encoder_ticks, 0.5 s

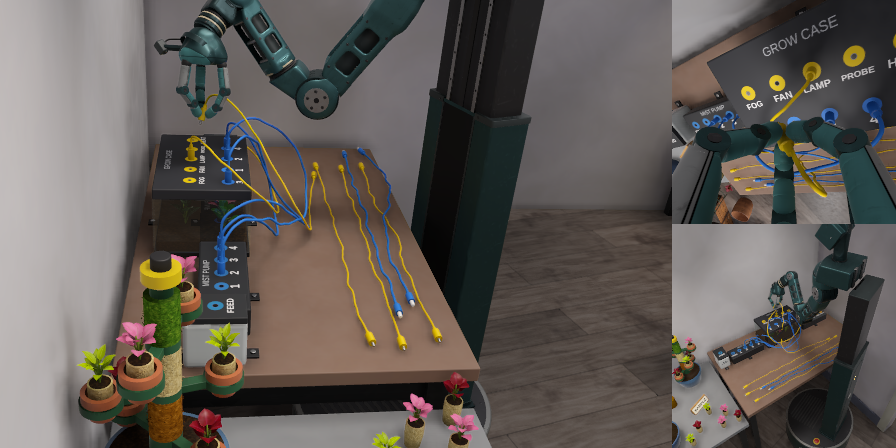R joints 31 27 116 43 -106 162, 487 -122 1045, 10 22 -97, -95 -28 -16, 7, tips 0 -11 150, 10 6 150, -12 7 151. Torso joints 722. Base. Camera 954 1228 1529, -46 -77 -45, -88 47 8
2402,2357,3371,2532,842,3888,7,0,-11,150,10,6,150,-12,7,151,722,0,0,2048

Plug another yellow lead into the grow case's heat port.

2430,2431,3195,2320,801,3843,22,0,13,133,-17,-11,128,19,-14,124,722,0,0,2048
